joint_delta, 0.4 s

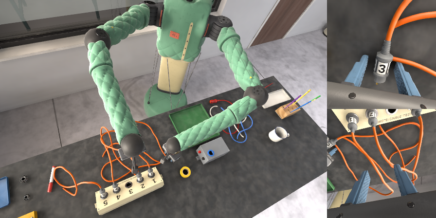R joints 108 17 -117 61 -64 88 2, 984 -113 1114, -12 -7 -99, 58 -82 -1, 46. L joints 92 26 -113 82 95 -69 13, 879 87 865, -1 1 -100, -67 -74 0, 50. Torso joints 708. Camera 1223 -14 1986, -51 0 -86, -18 98 11

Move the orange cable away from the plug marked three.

R500500500501500500500500 L499498503497498499500500
